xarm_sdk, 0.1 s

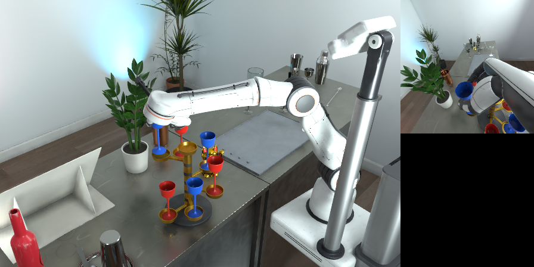R 542 421 403, 69 7 -72, 10 -100 0, 30, tips 21 31 177, 21 100 178, 9 64 89, -15 61 79, -31 60 72. Base. Camera -532 1072 1115, 67 -52 -53, -61 -79 0
arm.set_servo_cartesian([541.8, 421.4, 403.4, 179.9, -44.0, 5.8])
arm.set_gripper_position(186)
arm.move_thumb(21.0, 30.7, 176.6)
arm.move_index(21.2, 99.8, 177.9)
arm.move_middle(9.3, 63.8, 89.2)
arm.move_ring(-14.5, 61.2, 79.0)
arm.move_little(-31.3, 59.6, 72.1)
base.move(0.0, 0.0, 0.0)

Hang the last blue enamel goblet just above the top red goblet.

arm.set_servo_cartesian([541.7, 420.3, 403.5, 180.0, -44.0, 5.7])
arm.set_gripper_position(91)
arm.move_thumb(22.4, 40.8, 175.2)
arm.move_index(22.5, 90.3, 176.2)
arm.move_middle(9.3, 63.3, 89.4)
arm.move_ring(-14.4, 61.0, 79.0)
arm.move_little(-30.6, 59.5, 72.2)
base.move(-0.1, 0.0, 0.0)
